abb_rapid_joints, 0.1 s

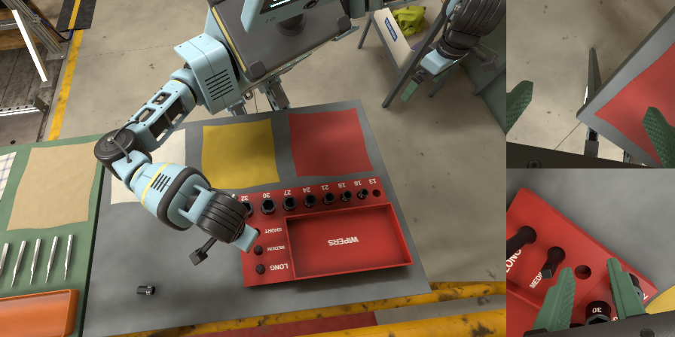R joints -36 115 86 93 -81 102 -86, 522 -421 123, 0 1 -100, -91 -42 -1, 33. L joints 155 46 -95 104 -65 101 -120, 477 223 202, 0 0 -100, 0 -100 0, 110. Torso joints 276. Base. Camera 655 -416 775, -37 18 -91, 55 84 -6
T_ROB_R: MoveAbsJ [-36.4,114.9,85.6,93.2,-80.9,101.6,-86.2], vmax, fine, tool0;
T_ROB_R: g_MoveTo 32.7;
T_ROB_L: MoveAbsJ [155.4,45.6,-94.7,104.4,-65.0,101.1,-119.6], vmax, fine, tool0;
T_ROB_L: g_MoveTo 110.0;
Set_torso [276.3];
Set_base [0.0,0.0,0.0];

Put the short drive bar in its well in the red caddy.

T_ROB_R: MoveAbsJ [-34.5,106.6,84.6,100.9,-80.9,102.5,-92.4], vmax, fine, tool0;
